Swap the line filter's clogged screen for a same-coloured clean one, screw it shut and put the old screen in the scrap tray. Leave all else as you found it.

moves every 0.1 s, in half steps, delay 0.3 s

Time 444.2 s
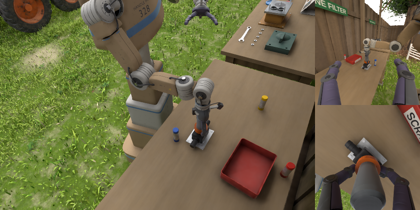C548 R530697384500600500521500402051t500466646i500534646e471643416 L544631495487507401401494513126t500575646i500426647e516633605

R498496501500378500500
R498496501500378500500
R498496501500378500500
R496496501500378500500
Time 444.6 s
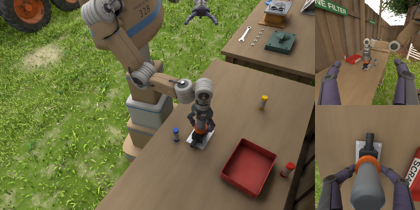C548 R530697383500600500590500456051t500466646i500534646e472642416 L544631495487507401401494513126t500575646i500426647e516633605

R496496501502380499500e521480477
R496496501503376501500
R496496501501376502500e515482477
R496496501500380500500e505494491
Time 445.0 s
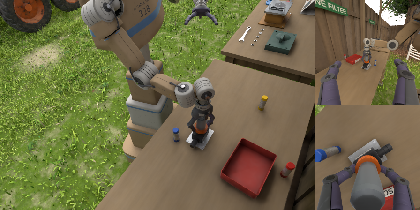C548 R531697383500600499591500542051t500466646i500534646e475640414 L544631495487507401401494513126t500575646i500426647e516633605

R494496502500378500500e500498496
R494496502500380500500e501498497
R494496500500380500500e500498496
R494496500500376500500e501500497
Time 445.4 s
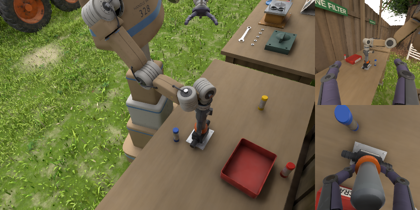C548 R531697383500600500523500597051t500466646i500534646e478637410 L544631495487507401401494513126t500575646i500426647e516633605

R496496500500378500500e501500497
R495496498500378500500t500515497i500478495e500498496
R495496498500378500500t500505499i500492499e503494490
R495496498500386500500t500499500i500501500e504492488
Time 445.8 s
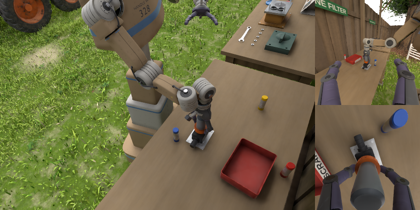C548 R531697384500600500439500579051t500466646i500534646e478637410 L544631495487507401401494513126t500575646i500426647e516633605

R495496498500426500500t500497500i500503500
Rt500496500i500505500
Rt500495500i500506500
Ri500504500
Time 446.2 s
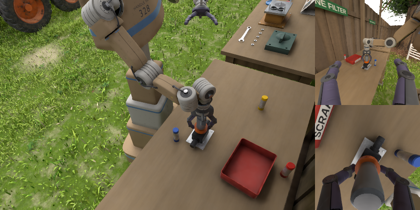C548 R531696384500600500400500496055t500464646i500535647e478636409 L544631495487507401401494513126t500575646i500426647e516633605

R498498501500508500500t500498500
R498498501500550500500
R496496501500596500500
R496496501500618500500
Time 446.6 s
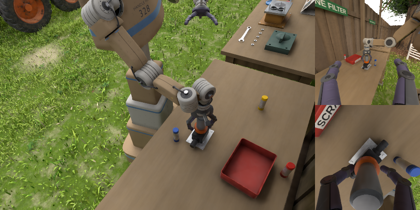C548 R530696383500600500400500491064t500459646i500540647e478636409 L544631495487507401401494513126t500575646i500426647e516633605

R498496501498620501500
R498498501498620501500
R498498501500624500500
R498496501499622498500
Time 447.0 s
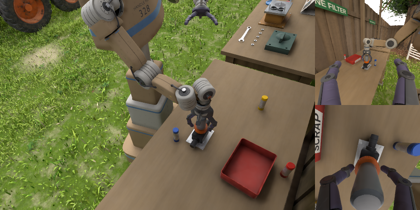C548 R530696384500600501412500548065t500459646i500541647e477638413 L544631495487507401401494513126t500575646i500426647e516633605

R496498501498624501500
R497498499498622501500
R497498499500620500500
R497498499499622498500
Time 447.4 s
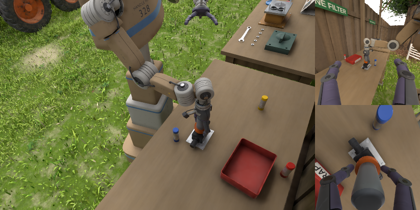C548 R531696384500600500482500598065t500459646i500541647e474641415 L544631495487507401401494513126t500575646i500426647e516633605

R498496501500622500500
R498498501500624500500
R497498499500622500500
R496498500500622500500
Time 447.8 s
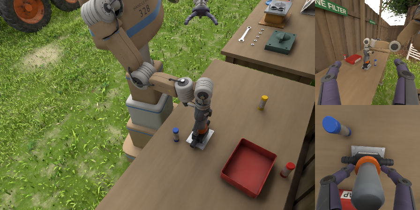C548 R531697384500600500565500576065t500459646i500541647e471642416 L544631495487507401401494513126t500575646i500426647e516633605

R496496500500622500500
R498498501500624500500
R498498501500620500500
R498498501500620500500
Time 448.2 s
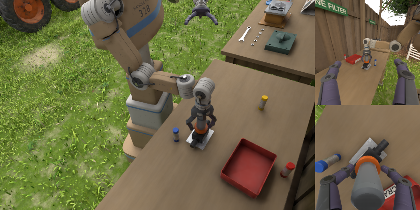C548 R531696384500600500600500497065t500459646i500541647e471642416 L544631495487507401401494513126t500575646i500426647e516633605

R497496499500622500500
R497496499500624500500
R497498499500624500500
R498498501501620502500e529482493
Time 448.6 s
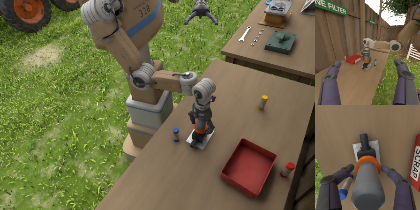C548 R530697384500600501560500420065t500459646i500541647e472642415 L544631495487507401401494513126t500575646i500426647e516633605

R498496501501624502500
R497496499498620501500
R497498499498622501500t500505500i500495500e524484501
R496498501500620500500e514490503
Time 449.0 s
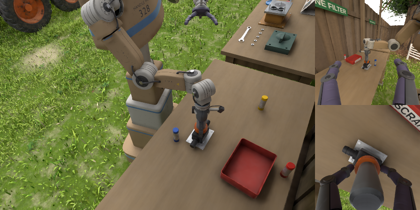C548 R531697384500600501473501404065t500459646i500541647e475639414 L544631495487507401401494513126t500575646i500426647e516633605

R496496501500614500500t500505500i500495500e505496502
R498496501500572500500t500505500i500495500
Rt500499500i500495500
Rt500501500i500498500
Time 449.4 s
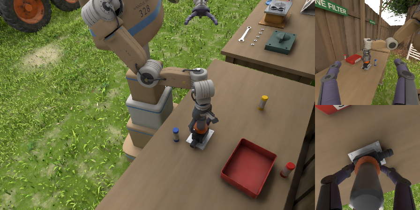C548 R531697384500600500408500461059t500462646i500538647e479637413 L544631495487507401401494513126t500575646i500426647e516633605

Rt500511498i500483497
R496498500500492500500t500522494i500469490
R498496501500450500500t500529491i500459484
R498496501500406500500t500527492i500462486
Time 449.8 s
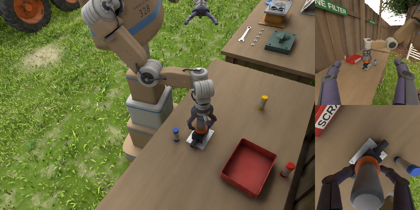C548 R531697384500600500400500491056t500463646i500535647e480637413 L544631495487507401401494513126t500575646i500426647e516633605

R496496500500382500500i500463487
R496496500500378500500t500524493i500465488
R496496500502378499500t500523494i500467489
R496496500502376499500t500522494i500468490
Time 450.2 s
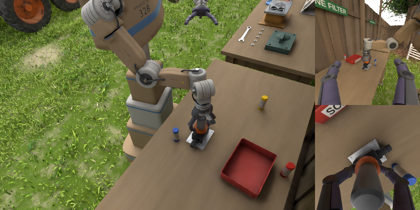C548 R531697384500600500409500458051t500466646i500534646e477638413 L544631495487507401401494513126t500575646i500426647e516633605

R496496500499378498500i500469490
R496496500499378498500t500521495
R496496500502378499500
R496496500502378499500
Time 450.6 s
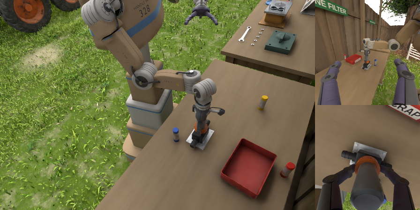C548 R531696384499600501477500403051t500466646i500534646e473641414 L544631495487507401401494513126t500575646i500426647e516633605

R496496500500376500500i500470491
R496496500500380500500
R496496500502378499500
R497496499502378499500t500520495
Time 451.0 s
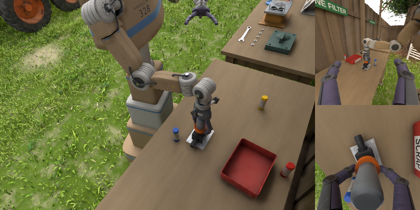C548 R531696384500600500562501422051t500466646i500534646e471642415 L544631495487507401401494513126t500575646i500426647e516633605

R497496499500376500500
R497496499500378500500
R497496499500380500500
R497496499500380500500
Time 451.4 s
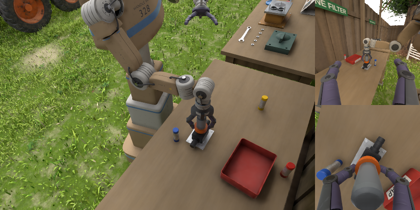C548 R531696384500600500600500499051t500466646i500534647e471643416 L544631495487507401401494513126t500575646i500426647e516633605

R497496499500378500500
R497496499502378499500
R497496499500376500500
R497496499500378500500
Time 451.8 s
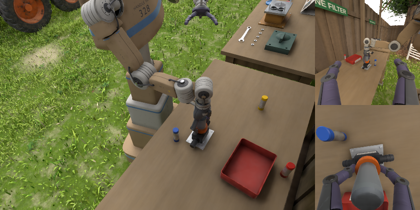C548 R531696384500600499563501578051t500466646i500534647e472642416 L544631495487507401401494513126t500575646i500426647e516633605

R496496500500376500500
R496496500500380500500
R496496500500380500500
R496496501500380500500t500515497i500477495e509488486
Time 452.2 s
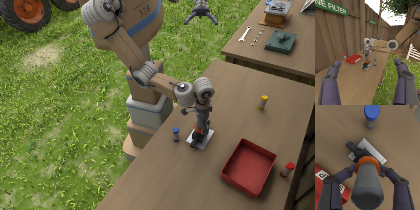C548 R531696384500600500478501598051t500466646i500534647e475640414 L544631495487507401401494513126t500575646i500426647e516633605

R497496499500378500500t500505499i500492499e506492489
R496496500500386500500t500499500i500501500e505494490
R496496500500426500500t500497500i500503500
R498498501500472500500t500496500i500505500
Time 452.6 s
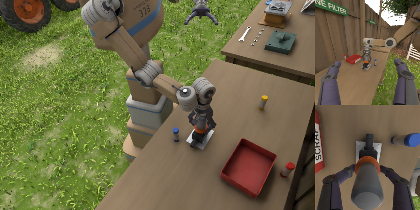C548 R531696384500600500410500545051t500466646i500534647e478637411 L544631495487507401401494513126t500575646i500426647e516633605

R498498501t500495500i500506500
Ri500504500
Rt500498500
hold
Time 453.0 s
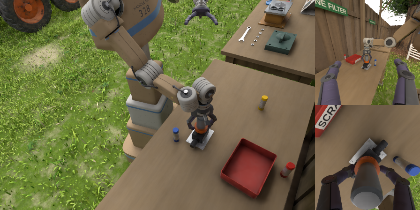C548 R531696383500600500400500491058t500462646i500537647e479636410 L544631495487507401401494513126t500575646i500426647e516633605

R496496501t500501500
hold
R496496501
hold
hold
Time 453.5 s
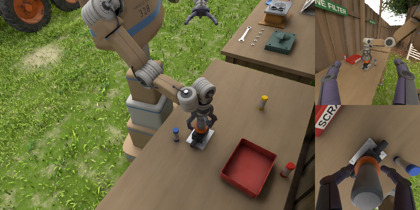C548 R531696384500600500400500491065t500459646i500540647e479636410 L544631495487507401401494513126t500575646i500426647e516633605

R498496501500550500500
R498496501500600500500
R496498501500618500500
R496496501500620500500
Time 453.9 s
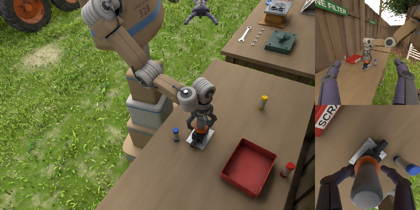C548 R531696384500600500400500496065t500459646i500540647e479636410 L544631495487507401401494513126t500575646i500426647e516633605

R496496501500622500500
R497498499498622501500
R497498499498622501500
R497498499500620500500
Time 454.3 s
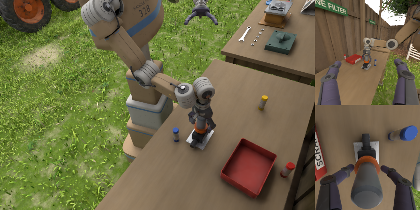C548 R531696384500600500432500573065t500459646i500540647e476639414 L544631495487507401401494513126t500575646i500426647e516633605

R498498501499622498500
R498498501500622500500
R497496499500620500500
R497496499500622500500
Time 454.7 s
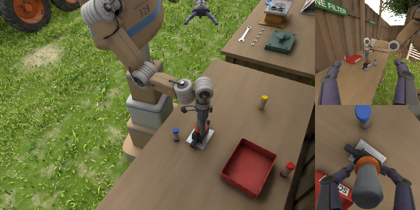C548 R531696384500600500515500599065t500459646i500540647e473641416 L544631495487507401401494513126t500575646i500426647e516633605

R498498501500622500500
R498498501500620500500
R497498499500620500500
R497498499500622500500
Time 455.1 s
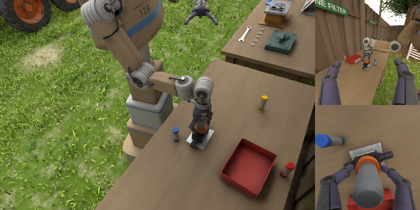C548 R531696384500600500586500550065t500459646i500540647e471642416 L544631495487507401401494513126t500575646i500426647e516633605

R498498501500620500500
R498498501500624500500
R496498500500622500500
R496496500500624500500
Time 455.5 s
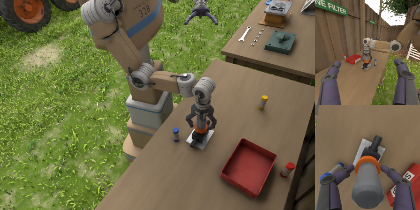C548 R531696384500600500594500465065t500459646i500540647e471642416 L544631495487507401401494513126t500575646i500426647e516633605

R497496499500622500500
R498496501501622502500
R498498501501620502500e527482492
R498498501500620500500
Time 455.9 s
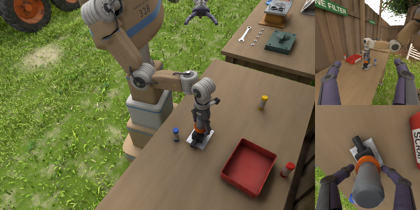C548 R530696384500600500531500405065t500459646i500540647e472642414 L544631495487507401401494513126t500575646i500426647e516633605

R498498501498622501500
R498496501500622500500
R497496499500622500500e517490500
R496498500501620502500e506496500
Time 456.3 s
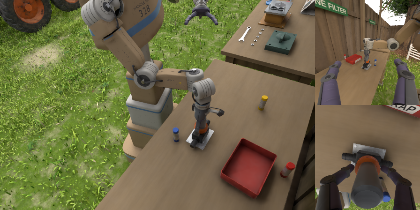C548 R531696384501600501446501416065t500459646i500540647e476639413 L544631495487507401401494513126t500575646i500426647e516633605

R496498500501622502500e503498501
R496496501500622500500e503498501
R498496501500624500500e505498502
R498498501500624500500t500505500i500495500e507496502
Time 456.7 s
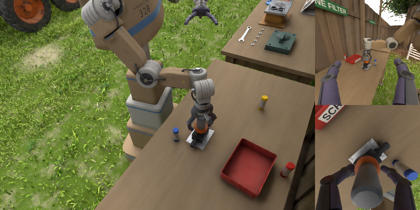C548 R531696384500600500401500489065t500459646i500540647e479637412 L544631495487507401401494513126t500575646i500426647e516633605

R498498501500624500500e512492502
R496496500500612500500t500505500i500495500
R497496499500572500500t500501500i500495500
R496498501500528500500i500495500
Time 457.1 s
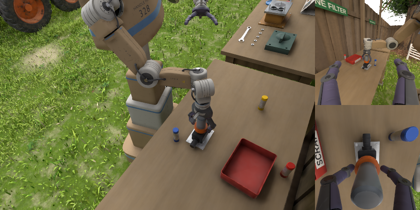C548 R531696384500600500430500571060t500462646i500539647e479637413 L544631495487507401401494513126t500575646i500426647e516633605

Rt500506499i500492498
R496496500500500500500t500517496i500477494
R497496499500492500500t500528492i500465487
R497494499500450500500t500529491i500462486
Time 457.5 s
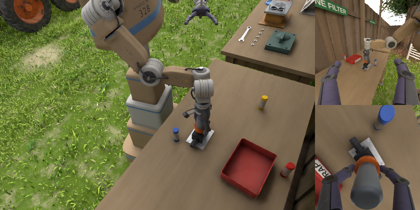C548 R531696384500600500467501594055t500463646i500535647e481635413 L544631495487507401401494513126t500575646i500426647e516633605

R496492500500404500500
R496492501500384500500t500526493i500464488
R496492501500376500500t500524494i500466489
R496492501500376500500t500523494i500468490
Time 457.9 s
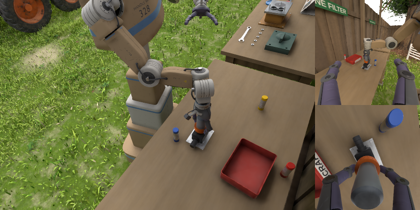C548 R531696384500600500445500584051t500466646i500533646e480636413 L544631495487507401401494513126t500575646i500426647e516633605

R496492501501378497500t500522494i500470490
R498492501501376497500t500521495i500471491
R498492501499374498500
R498492501500374500500i500472492
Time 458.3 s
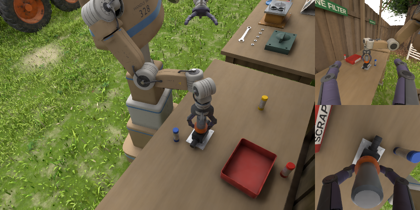C548 R531696384499600500401500511051t500465646i500533647e475639413 L544631495487507401401494513126t500575646i500426647e516633605

R496492501500378500500t500520495
R496492501502376499500i500473492
R496492501502378499500
R496492501500378500500
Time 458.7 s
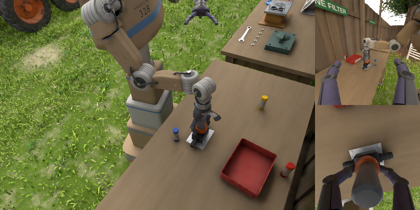C548 R531695384499600500430500428051t500465646i500533647e472642414 L544631495487507401401494513126t500575646i500426647e516633605

R496492501499380498500
R496492501502378499500
R496492501502378499500
R496492501500376500500t500518496i500473492
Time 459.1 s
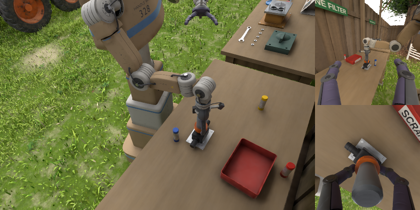C548 R531695384499600500513500401051t500466646i500534647e471643415 L544631495487507401401494513126t500575646i500426647e516633605

R496492501500378500500
R498492501500378500500
R498492501501378502500
R496492501501378502500
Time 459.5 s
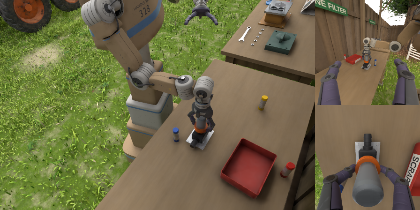C548 R531695384500600499586500448051t500466646i500534647e471643417 L544631495487507401401494513126t500575646i500426647e516633605

R496492501502378499500e524484490
R496492501502378499500e525482488
R496492501500376500500t500517496i500474493
R496494501500380500500
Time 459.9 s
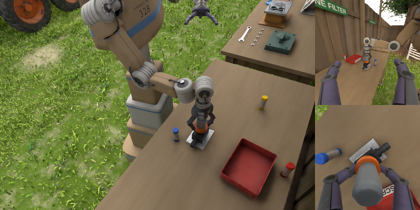C548 R531695384500600499594501534051t500466646i500534647e473642416 L544631495487507401401494513126t500575646i500426647e516633605

R496494501500380500500
R496492501500380500500e516486485
R498494501501386502500e509492490
R498496501501426502500
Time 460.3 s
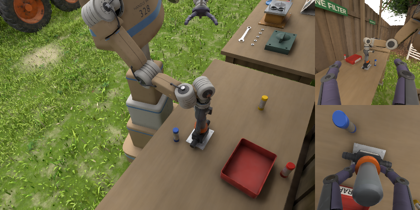C548 R531695384500600500531500595051t500466646i500534647e477639414 L544631495487507401401494513126t500575646i500426647e516633605

R497498499500472500500
hold
R496498501500500500500
R496496501t500513497i500481495 Lt500495500i500506500
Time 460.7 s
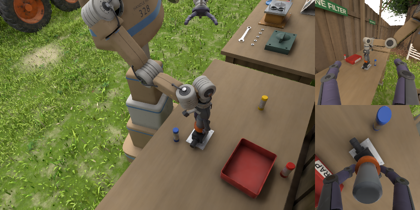C548 R531694384500600500467500594051t500466646i500534647e479637413 L544631495487507401401494513126t500575646i500426647e516633605

Rt500504499i500493499 Lt500488500i500512500
Rt500499500i500501500 Lt500488500i500512500
R498498501499504498500t500497500i500503500 Lt500490500i500511500
R497498499499512498500t500495500i500505500 Lt500493500i500511500
R497496499499530498500t500494500i500506500 Lt500495500i500511500
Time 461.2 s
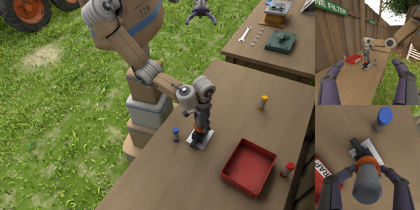C548 R530694384500600500466500594053t500465646i500535647e479637413 L544631495487507401401494513115t500566646i500435647e516633605

R496494501499552498500i500504500 Lt500495500i500511500
R496494501501576497500t500498500 Lt500494500i500511500
R496492501501592497500 Lt500493500i500511500
R498490501500600496500 Lt500492500i500511500
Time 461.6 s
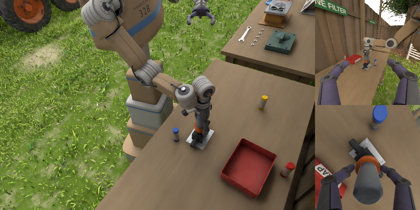C548 R531694384501600499482501598064t500459646i500540647e478638413 L544631495487507401401494513093t500557646i500448647e516633605

R498490501500604496500 Lt500492500i500511500
R497490499500606496500 Lt500492500i500505500
R496490500502604495500 Lt500492500i500505500
R496490500502606495500 Lt500492500
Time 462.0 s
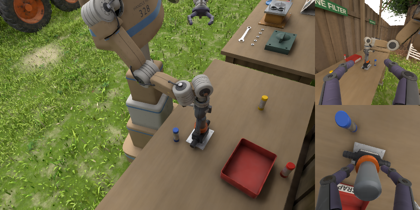C548 R531693384503600499548500588066t500458646i500541647e475641417 L544631495487507401401494513072t500548646i500460647e516633605

R498490501503606492500 Lt500499499i500505499
R497492499503606492500 Lt500490498i500518496
R497490499504606494500 Lt500497499i500504499
R496490501506604493500 Lt500487498i500513497
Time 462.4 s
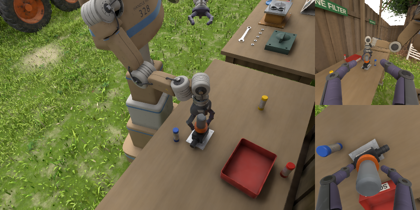C548 R531691384505600497596496529066t500458646i500541647e472643419 L544631495487507401401494513056t500538646i500466647e516633605

R496490501505598491500 Lt500500501i500491502
R497492499502560493500
R497496499501522497500e505498502
hold
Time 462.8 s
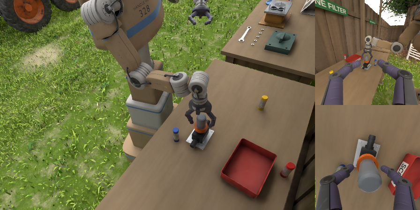C548 R530690384507600496588492454066t500458646i500541647e469644419 L544631495487507401401494513036t500530645i500478644e516633605

R498498501501506497500t500505500i500495500e511496506
R496494501501536491500
R496490501502566482500t500505500
R494490500502578473500t500505500i500495500
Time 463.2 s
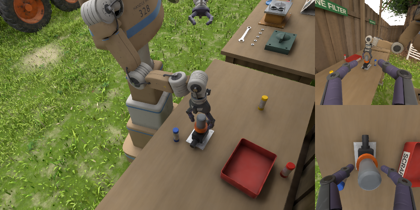C548 R530689384509600495578490438066t500458646i500541647e468645420 L544631495487507401401494513049t500533646i500468647e516633605

R492490501501576465500t500507499i500490498
R493490503502572461500t500502500i500497500
R493488503505568457500
R494488502508566456500
